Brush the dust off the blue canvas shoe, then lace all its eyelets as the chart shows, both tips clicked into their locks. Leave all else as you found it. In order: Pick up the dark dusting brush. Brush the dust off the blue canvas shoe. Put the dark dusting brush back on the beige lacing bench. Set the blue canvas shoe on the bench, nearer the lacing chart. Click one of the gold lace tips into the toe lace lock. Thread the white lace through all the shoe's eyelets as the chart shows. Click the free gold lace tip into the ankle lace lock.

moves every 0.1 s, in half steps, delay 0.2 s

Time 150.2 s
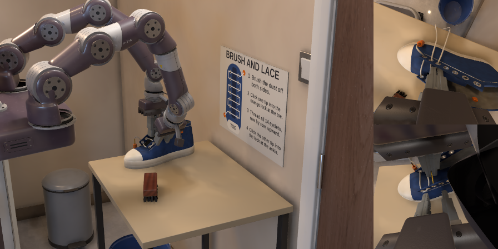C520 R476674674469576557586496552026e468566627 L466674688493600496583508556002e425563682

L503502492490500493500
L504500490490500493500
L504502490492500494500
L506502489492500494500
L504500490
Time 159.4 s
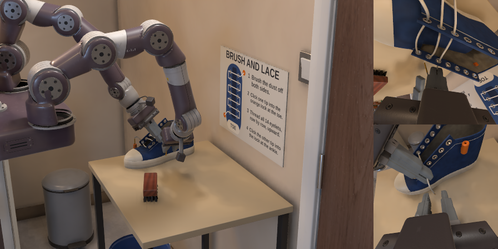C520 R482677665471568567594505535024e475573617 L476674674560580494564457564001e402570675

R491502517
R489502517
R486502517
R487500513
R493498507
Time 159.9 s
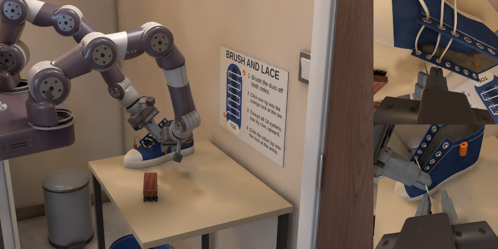C520 R481678668471567568595511530024e475575619 L476674674560580494564457564001e402570675

hold
hold
R497500500500502500487
hold
R497498500500500500500
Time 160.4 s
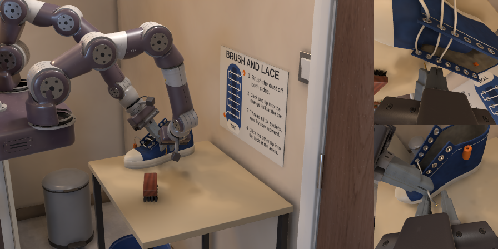C520 R480678670471567569595510530024e474575621 L476674674560580494564457564001e402570675

hold
hold
R497498500500500500489
hold
hold
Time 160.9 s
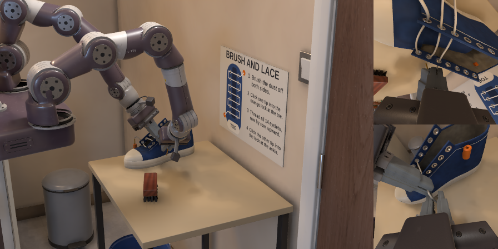C520 R480678670471567569595511530011e474575621 L476674674560580494564457564001e402570675

hold
L497498500501498499513
hold
L497498500500500500500
hold
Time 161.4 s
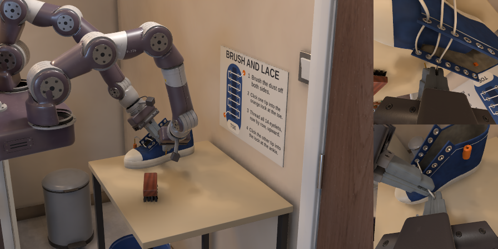C520 R480678670471567569595511530002e474575621 L476674674560580495564457564014e402570674

R503494494497500497500 L496492504
R513482476485500490500 L489474511
R522468459475500483500 L484456518
R524460451469502480500 L481450521
R527454442468506484500 L483454523504506501512
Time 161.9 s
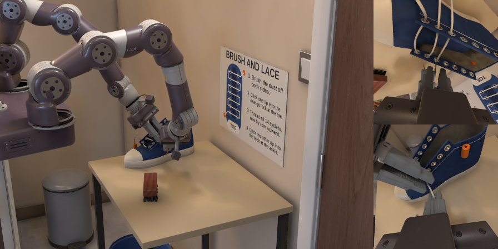C520 R481677668473570566595509529002e473571620 L475671676560580495564457564014e401568675

R530438425469516488500 L487464518517524509500
R530426411472526491500 L489472514528540517500
R529422407476528493500 L489478511535550521500
R526426413479528493500 L490482510534550520500
R520442432483522494500 L491486508524540516500
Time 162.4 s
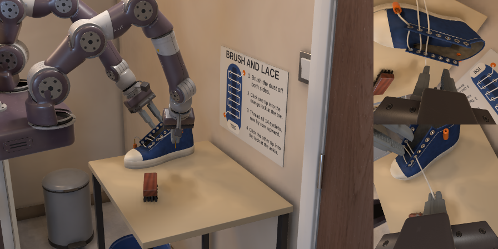C520 R489662650490588547599503516002e464550612 L471661681554584494575455548026e402554678

R513458453487516496500 L493490507517530511500
R510466462490514496500 L494492506513524510500
R509468463492512497500 L493492504511524509500
R510466462492514497500 L493492504511524509500
R512460455490516496500 L496490504513528510500
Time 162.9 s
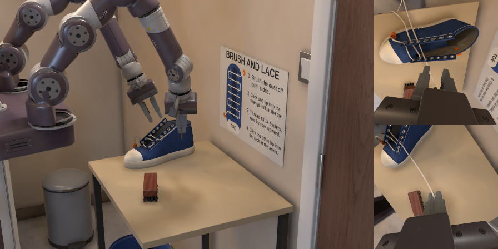C520 R495648633503594535600498497002e454537603 L470657683540591496591460509026e411544679

R513454448490518493500 L494488506513532513500
R513452445490518493500 L490486510514536514500
R517444435489522491500 L489486511517542517500
R525432420486528489500 L491486511518554519500
R528420408486534486500 L491486511517562523500
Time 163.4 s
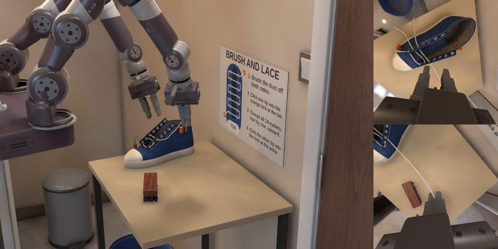C520 R499637620512596527598492482002e446530598 L468654684530595497593470479026e412542680

R529418404486534483500 L493486510514564523500
R530418403486534483500 L493488510511564523500
R529418404487534482500 L494492508508564523500
R529416404489534480500 L497496508504566513500
R530416403490534479500 L496498507497566497500
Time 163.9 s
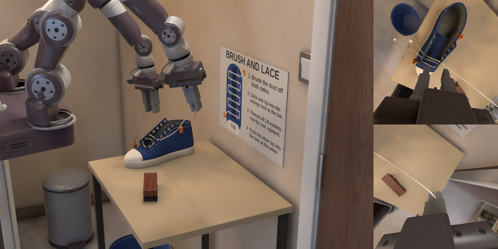C520 R507617596531595510587476457002e432523591 L467651687509600499570493429026e413544680

R529414401492534477500 L496500507494566486500
R528416403493534476500 L499502507494566480500
R528414403493532473500 L500508506496568482500
R530414403495530472500 L500510506499568479500
R530416403497530472500 L501512504500566477500
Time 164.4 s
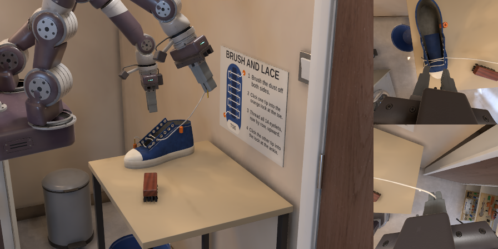C520 R515595570549587492564458436002e423520588 L467651688510599494515492401026e413545682

R529416401497530472500 L503512506502566476500
R522432422499524476500 L501510504503552480500
R507464462499512487500 L500504503501524490500
R499488490 L497500500500506497500
hold
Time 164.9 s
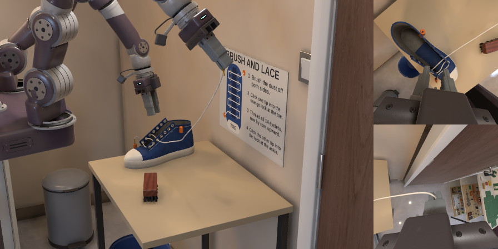C520 R523575545564573476534445424002e422520585 L468655689522596485457496410026e413545687

hold
hold
R497498500
hold
hold
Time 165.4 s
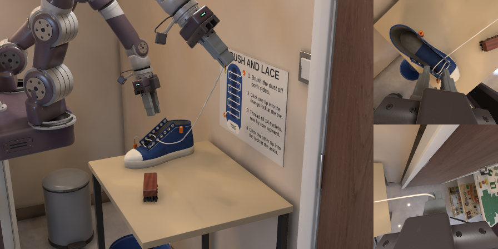C520 R523573544565572475532444424002e422520585 L468655689523596484454496411026e413545687

hold
R484528544517510506500 L499506501502528487500
R472560586534518512500 L501512501504554476500
R465574604539522514500 L501516504509562472500
R465574604541524519500 L501516504509556472500
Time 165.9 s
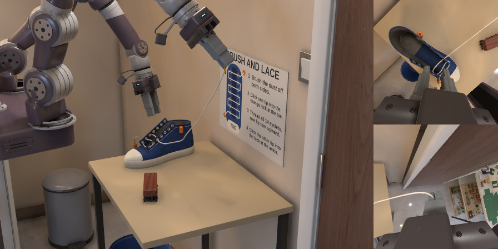C520 R522576547563574476531448420002e422520585 L468655689525595482447498415026e413546688

R465576602539524520500 L503522500506534483500
R465576599539526520500 L503528497501512493500
R467576600538526521500 L503532494
R465574602538526524500 L503530494
R464574603537528526500 L501532493
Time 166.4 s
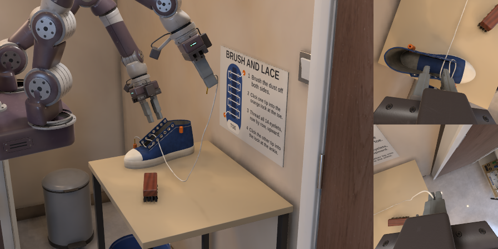C520 R514597575547588492515484402002e423520589 L469662689533591476420514441026e415550692

R465574602535530524500 L500530494
R465576602534528526500 L500516497
R465574602532528527500 L497504500
R465574602531530529500
R465572602529530530500
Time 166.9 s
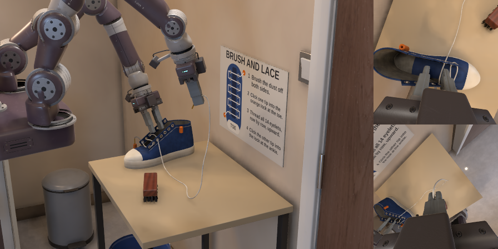C520 R506617602526596512488516402002e433523593 L470670688534591476420514441026e419556692

R465572602527530530500
R467574600525530531500
R467574600525528534500
R467574600524528536500
R467572600521528536500
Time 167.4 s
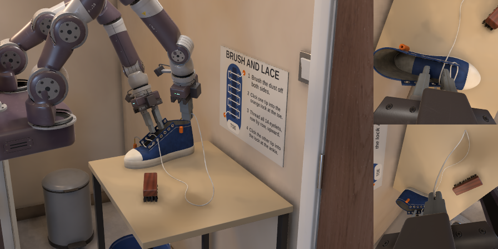C520 R498638629505595531456530415002e448532601 L470670688534591476420514441026e419556692

R467572600521530536500
R467572600520528537500
R468570596520526537500
R468558579522518531500
R471544562528508526500
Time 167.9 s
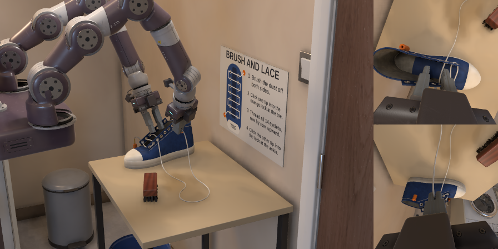C520 R490658656484586549427523436002e463550614 L470670688534591476420514441026e419556692

R470534552532502521500
R470530544532502519500
R481518527521502510500
hold
hold
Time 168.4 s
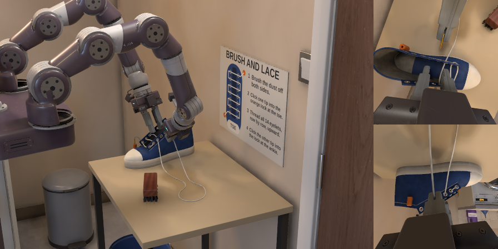C520 R482671673469566568418517446002e472570621 L470670688534591476420514441026e419556692

hold
hold
hold
hold
R493510504
R489518508
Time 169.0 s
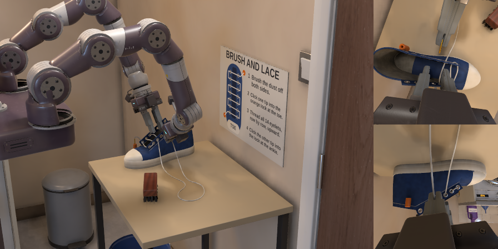C520 R481672674468563571417518447002e473572621 L470670688534591476420514441026e419556692

R487514510500500500500
R490504510
R490500510 L499498499500502500500
R490498510
R490498513
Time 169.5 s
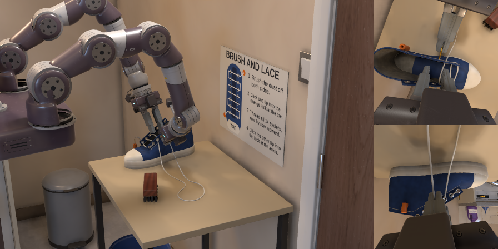C520 R479675677468563571417518447002e472575623 L470670688534591476420514441026e419556692

R490500513 L497498500
R491500508
hold
hold
hold
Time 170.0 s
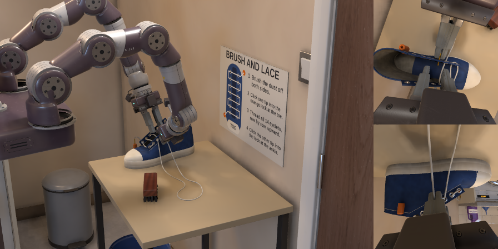C520 R477675680468563571417518447002e471575626 L470670688533591475420514442026e419556692

hold
L500512494493506493483
L504522487486512489500
L506522489486512489500
L504518493492506491500
L501510496497502494500
hold
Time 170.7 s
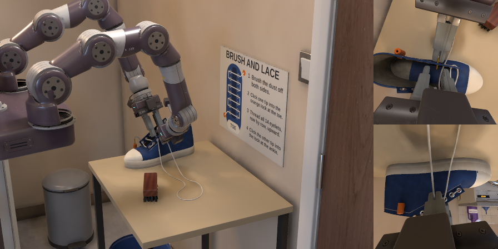C520 R477675680468563571417518447002e471575626 L471673686537587467417514446026e421561695

hold
hold
L499498499500500500492
hold
hold
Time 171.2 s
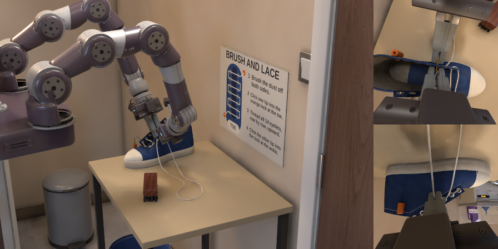C520 R477675679468563571417518447002e471575626 L472675686538586465417516447008e421563695

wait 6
R497498500500500500510
hold
hold
hold
R500494497 L494498503508500506500
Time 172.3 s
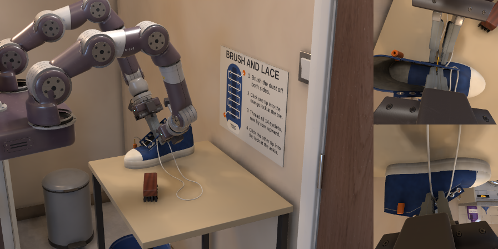C520 R477675679468563571417518447012e471575626 L472675686538586465417516447002e421563695

R503488494 L489494508523500517500
R503482492499500501500 L487488513534498523500
R500480494494500503500 L489486511537498523500
R497480497490500504500 L490488510534498520500
R497478500487502507500 L493490510531498517500
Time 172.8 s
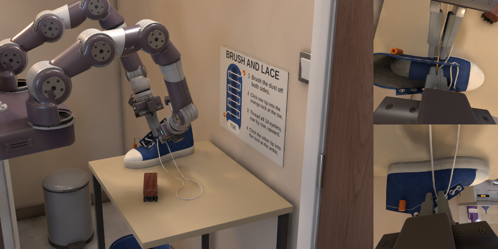C520 R478673679468563570417517447012e471573625 L470674687529593478415514449002e421559691

R496476501486502506500 L494488508525500514500
R496476501484502507500 L494488508524500513500
R497474500484502507500 L494488508523500514500
R496476501489502506500 L497486506518500510500
R494484503 L497486503
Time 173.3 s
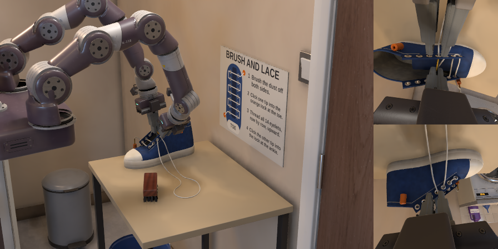C520 R478667678465569563416506447012e468567626 L469671690514599503413514452002e422556681

R494488506 L496486504
R493490507 L496484504
R491494508489498494500 L497486500489500494500
R491496506472498486500 L497490497473500484500
R493496507462498479500 L497492500465500479500
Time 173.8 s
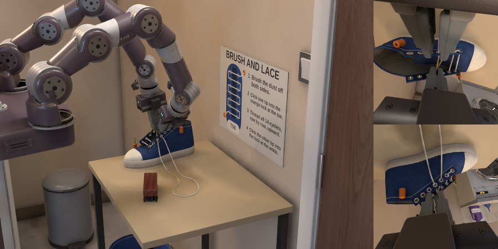C520 R477663679464572560415501447012e466563627 L468668691510599510413513453002e421555679

R491496508459498478500 L497494503465500476500
R493498507459500478500 L499494501465500476500
R494498506459500478500 L500494500463500477500
R496498507466498480500 L501494501469500480500
R499498504480500489500 L501494501483500486500
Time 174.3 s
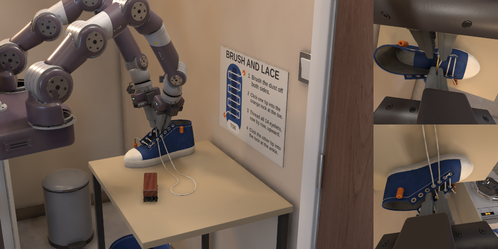C520 R475663681477591533416498446012e456555635 L468667690527595483415515449002e418553690

L500496500
hold
hold
hold
R496506501500498500500
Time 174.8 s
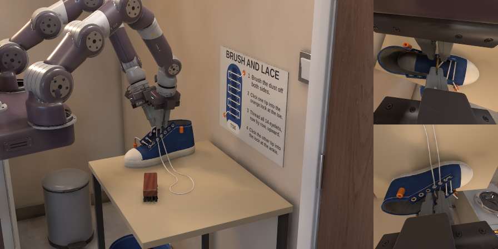C520 R475663682485597518415497447012e451554639 L469666691536588470417515447002e416554696

R494512503
R496510501
R497502500501500499500
hold
R497498497
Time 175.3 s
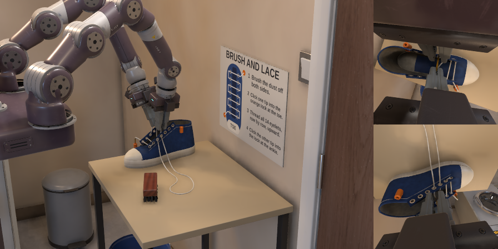C520 R475665683485597517416496446012e452556640 L469666691536588470417515446002e416554696

hold
R499498499500500500488
hold
hold
hold
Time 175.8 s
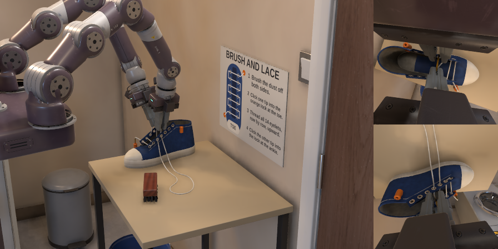C520 R475665683485597518416497446007e452555640 L469666691536588470417515446002e416554696

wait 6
R500500497 L499498499500500500510
L499498499500500500508
R499498499
hold
L493494504
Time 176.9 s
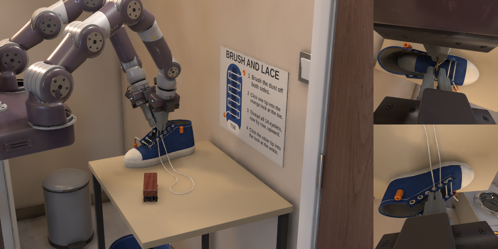C520 R475665682485597518416497446002e452556640 L469666691536588470417515446010e416554696

L489486514
R497500503497500497500 L483488525490500499516
R494502506490502493500 L477500534475500494500
R493504510485502490500 L477512537468500493500
R493504513482502490500 L483518531470500493500
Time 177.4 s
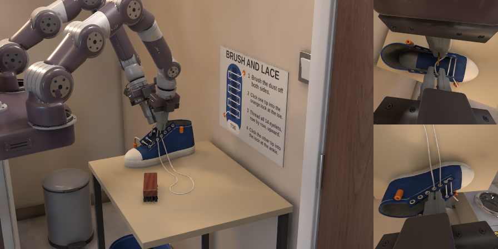C520 R475665683486597517416497446002e451556640 L467664694536587467417514446018e415553698

R493504510483502489500 L489524520480500494500
R494504508483504489500 L493528507
R496502504487502490500 L497524497
R499500501494500494500
hold
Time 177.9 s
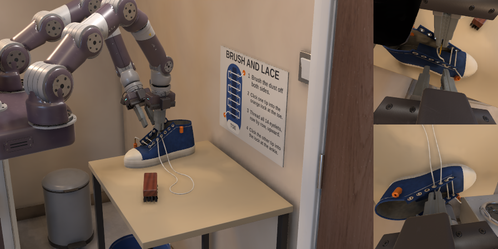C520 R473667686495600502414497449002e447558647 L463670701540576450417507444026e414564712

L499498499
hold
hold
hold
L500498497
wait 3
R497506497499500499500
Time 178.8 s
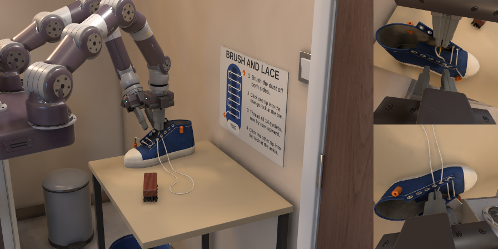C520 R473667686497600499414497449002e446559648 L463671700541577450418507444026e414565712

R496516499
R497518500497500500500
R497514500
R497508500
R499504499503502500500
R497502500506502503500
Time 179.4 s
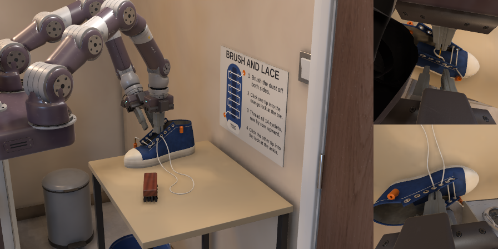C520 R473671686498600497414496449002e446562650 L463671700541577450418507444026e414565712

R496502501508500503500
R497502503510500504500
R496502504510500507500
R493502507510500507500
R493502510510500504500
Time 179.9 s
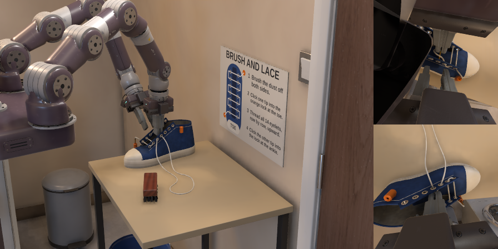C520 R472672687495600502414497449002e447562649 L463671700541577450418507444026e414565712

R493502510507500504500
R490500510507500504500
R493500507
hold
hold
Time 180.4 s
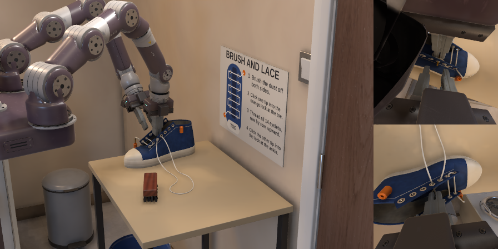C520 R470673690490599510414497449002e448563649 L463671700541577450418507444026e414565712

hold
hold
L504506490508506503483
L507512482516512507500
L507514482511508506500
L504512487506504503500
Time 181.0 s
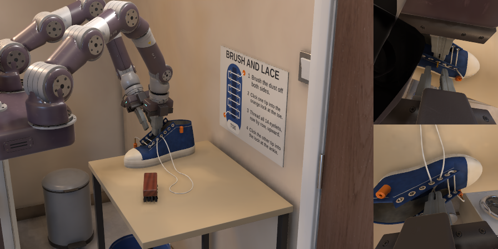C520 R470673691490599510414497449002e448563649 L464672700539578451417508445008e415565711

R499498499 L500506494503502500500
hold
L499498499
hold
L499498499500500500492
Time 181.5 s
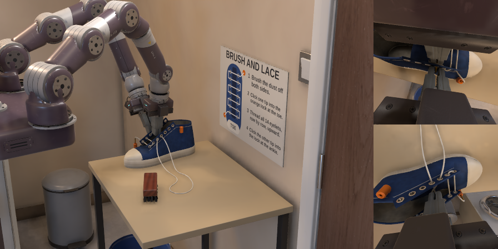C520 R470673690490599511414497449002e448563649 L465675697535582454414508450008e417566708

L499498499
hold
hold
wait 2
R499498499500500500510
R499498499500500500507
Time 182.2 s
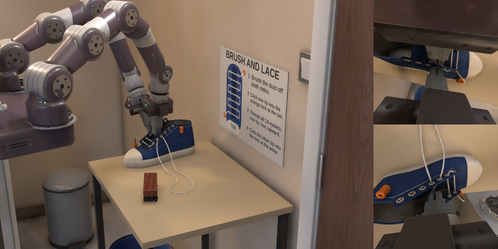C520 R470673690490599511414497449002e448563649 L465675697535582454414508449002e417566708

hold
hold
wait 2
R499492499 L496498501
R500480497 L493498507503498500500
R500470497 L490498513504498501500
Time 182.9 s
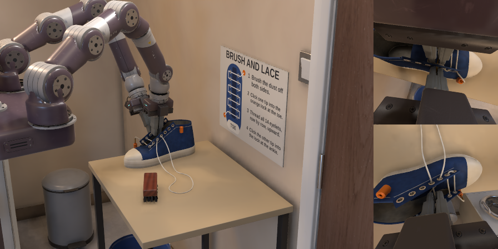C520 R470673690490599511414497449008e448563649 L465675697535582454414508450002e417566708

R499468496 L490498515
R499472499501500501508 L489498517503500503500
R496476504506498503500 L487496518503498503500
R491480511508498506500 L486490523504498504500
R487486518510500507500 L481482527504500504500
